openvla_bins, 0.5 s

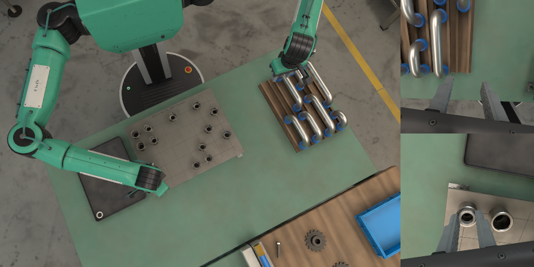R -164 189 1113, -1 23 97, -73 -67 16, 24. L 299 -213 1084, 0 23 97, -95 31 -7, 42. Base. Camera 2081, -1 -24 -97

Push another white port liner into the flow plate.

126 127 126 128 128 128 82 128 128 128 128 128 128 97 128 128 128
